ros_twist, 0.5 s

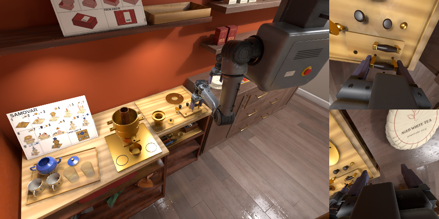R 465 1 973, 0 0 -100, 0 -100 0, 94. L 337 213 851, 2 0 -100, 24 -97 1, 71. Base. Camera -566 763 1732, 71 -22 -67, -28 -96 3

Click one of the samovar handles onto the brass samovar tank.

right_twist: {linear: {x: 0.000, y: 0.000, z: 0.000}, angular: {x: 0.00, y: 0.00, z: 0.00}}
right_gripper: {position: 0.094}
left_twist: {linear: {x: -0.019, y: 0.108, z: 0.172}, angular: {x: 0.07, y: -0.30, z: -0.39}}
left_gripper: {position: 0.060}
cmd_vel: {linear: {x: 0.000, y: 0.000}, angular: {z: 0.000}}
